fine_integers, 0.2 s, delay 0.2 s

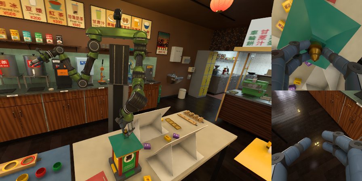R 268 -682 571, 9 -82 -56, -99 -10 0, 20, tips 0 -19 146, 12 18 146, -12 18 146. L 691 149 277, 0 0 -100, -63 -77 0, 17, tips 0 16 145, 12 -20 147, -12 -15 146. Base. Camera 1255 174 722, -95 3 -31, 1 100 7
26796,-68209,57132,17310,-15608,9176,1968,0,-1902,14563,1152,1800,14643,-1151,1753,14624,69144,14897,27701,-29551,10554,-53,1657,0,1627,14532,1151,-1963,14685,-1152,-1518,14622,0,0,0

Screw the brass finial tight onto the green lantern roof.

26805,-68215,57128,17300,-15600,9186,1918,0,-1896,14566,1151,1755,14637,-1152,1762,14619,69243,14935,27706,-29540,10603,-42,1805,0,1742,14535,1152,-2174,14686,-1152,-1727,14623,4,-5,-2
